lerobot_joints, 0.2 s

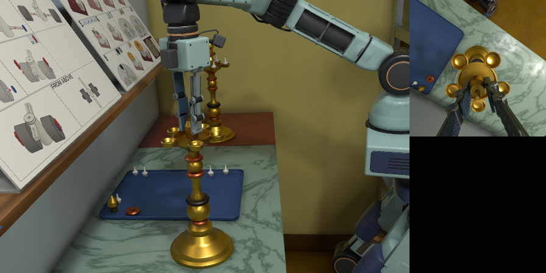R joints -3 59 87 70 -60 97 -168, 464 374 329, 0 1 -100, -88 48 0, 28. Torso joints 365. Base. Camera 110 1185 630, 34 -87 -36, -94 -34 -7
{"j1.pos": -2.5, "j2.pos": 59.2, "j3.pos": 87.4, "j4.pos": 69.8, "j5.pos": -60.0, "j6.pos": 97.3, "j7.pos": -167.6, "grip.pos": 20, "t1.pos": 364.8, "forward.pos": 0.0, "left.pos": 0.0, "turn_left.pos": 0.0}

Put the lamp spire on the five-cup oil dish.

{"j1.pos": -2.7, "j2.pos": 56.5, "j3.pos": 83.6, "j4.pos": 70.3, "j5.pos": -56.7, "j6.pos": 95.0, "j7.pos": -146.2, "grip.pos": 1, "t1.pos": 364.8, "forward.pos": 0.0, "left.pos": 0.0, "turn_left.pos": 0.0}
